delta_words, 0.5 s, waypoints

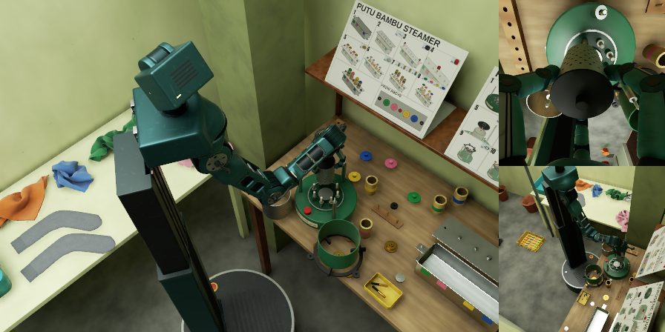R 125 1417 1078, 1 100 1, 24 1 -97, 61, tips 0 -38 152, 34 19 152, -33 19 152. Base. Camera 1648, -8 79 61, 99 11 0

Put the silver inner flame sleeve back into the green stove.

R right 2 down 15 near 29 tipnear 1 ccw 7 close 14t500529488i465480483m535479482 B500500500
